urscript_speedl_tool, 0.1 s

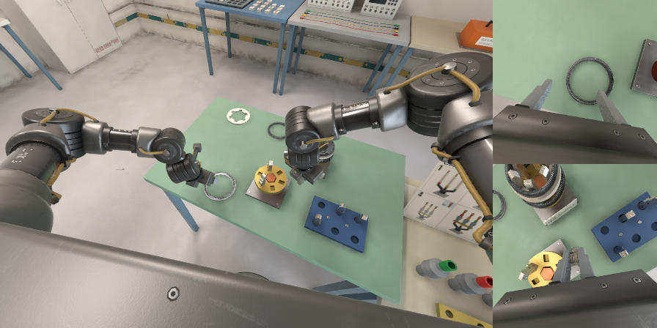R 200 591 367, 27 93 24, 67 0 -74, 15. L -162 663 402, 9 91 41, 93 7 -36, 84. Base. Camera 758, 0 82 57, 100 0 0

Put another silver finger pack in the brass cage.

speedl(in_tool([-0.030, -0.211, 0.007, -0.11, 0.01, 0.31]), a=5) # right
rq_move(255) # right
speedl(in_tool([0.000, 0.000, 0.000, 0.00, 0.00, 0.00]), a=5) # left
rq_move(61) # left
set_base([0.000, 0.000, 0.00])
